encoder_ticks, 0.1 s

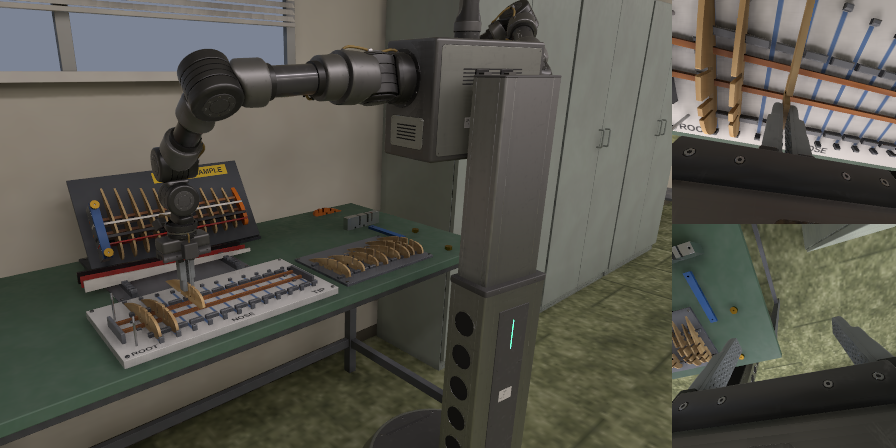R joints -49 139 31 110 -53 19 142, 492 -386 1139, 0 0 -100, 13 -99 0, 110. L joints 76 97 -120 94 -46 -1 -85, 209 676 907, 0 0 -100, 15 -99 0, 5. Torso joints 881. Base. Camera -877 934 1383, 82 -50 -29, -52 -85 0
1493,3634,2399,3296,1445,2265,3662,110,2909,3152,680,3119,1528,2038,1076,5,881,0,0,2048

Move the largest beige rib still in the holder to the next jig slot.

1491,3635,2399,3294,1446,2265,3661,110,2897,3133,642,3048,1578,2081,1045,0,881,0,0,2048
